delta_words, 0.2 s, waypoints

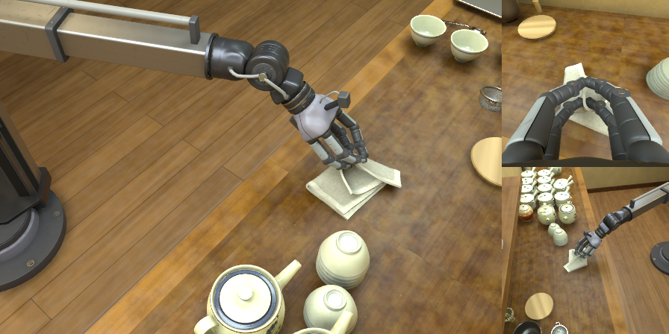R 206 724 585, 69 65 -32, -42 0 -91, 0, tips 18 -4 147, 18 5 148, -18 6 148, -18 -10 148. Camera 791, 1 79 61, 100 -1 0

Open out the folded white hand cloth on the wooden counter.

R right 20 up 20 away 30 tipnear 3 tipright 5t500529481i500458469m500457468r500544469
